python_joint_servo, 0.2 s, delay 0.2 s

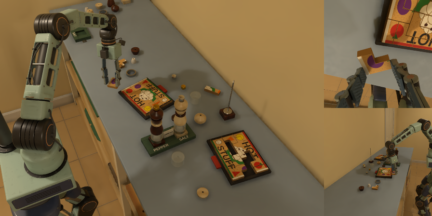R joints -58 48 -18 75 8 74 1, 404 370 96, -12 -26 -96, 64 -76 12, 51. Torso joints 387. Base. Camera 97 -806 1135, 30 63 -72, 90 -43 0
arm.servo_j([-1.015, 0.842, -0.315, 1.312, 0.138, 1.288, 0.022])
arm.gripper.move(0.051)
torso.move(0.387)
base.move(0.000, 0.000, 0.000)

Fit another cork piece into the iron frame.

arm.servo_j([-0.962, 0.775, -0.419, 1.389, 0.217, 1.248, 0.142])
arm.gripper.move(0.046)
